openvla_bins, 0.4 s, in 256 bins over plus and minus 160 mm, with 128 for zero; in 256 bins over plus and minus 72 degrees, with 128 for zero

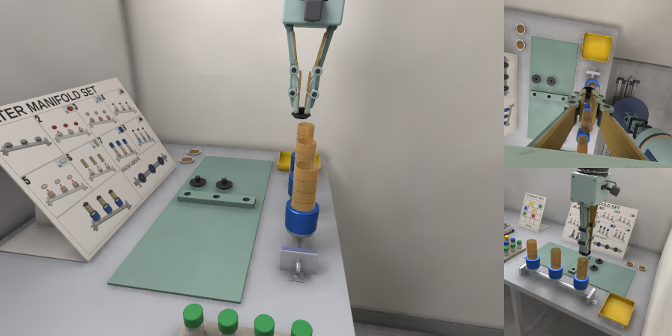R 118 -154 682, -3 90 43, 99 9 -11, 13. Camera 389, 2 -90 -43

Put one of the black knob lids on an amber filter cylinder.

137 134 131 128 128 128 13
